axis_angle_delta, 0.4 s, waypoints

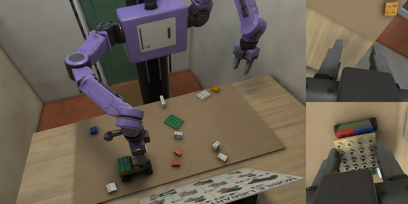R 633 -240 112, 0 0 -100, 100 -3 0, 63. L 396 328 176, 0 0 -100, -95 -30 0, 48. Base. Camera 1011 -232 754, -69 13 -71, 28 96 -10

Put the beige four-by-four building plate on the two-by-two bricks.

right position: 0.1 0.2 -0.6; rotation: -0.07 -0.01 -1.00 0.1; gripper: 5.3
left position: -0.1 0.0 0.1; rotation: -0.61 0.03 0.79 0.4
base: 0.0 0.0 0.0
